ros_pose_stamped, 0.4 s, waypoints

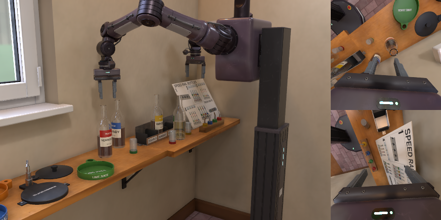R 455 -309 313, 0 0 -100, 99 -17 0, 110. L 509 407 275, 0 -1 -100, 60 80 -1, 48. Base. Camera -502 1476 496, 54 -82 -19, -84 -55 0
right_pose: {position: {x: 0.4547, y: -0.3085, z: 0.3133}, orientation: {x: 0.766, y: 0.643, z: 0.002, w: 0.000}}
right_gripper: {position: 0.1100}
left_pose: {position: {x: 0.5091, y: 0.4073, z: 0.2754}, orientation: {x: 0.318, y: 0.948, z: -0.004, w: 0.000}}
left_gripper: {position: 0.0476}
base: {forward: 0.0000, left: 0.0000, turn_left: 0.000}

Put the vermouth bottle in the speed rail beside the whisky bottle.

right_pose: {position: {x: 0.4549, y: -0.3088, z: 0.3130}, orientation: {x: 0.767, y: 0.641, z: 0.003, w: -0.005}}
left_pose: {position: {x: 0.5104, y: 0.4389, z: 0.2600}, orientation: {x: 0.320, y: 0.947, z: -0.001, w: -0.001}}
base: {forward: -0.0003, left: -0.0001, turn_left: 0.000}
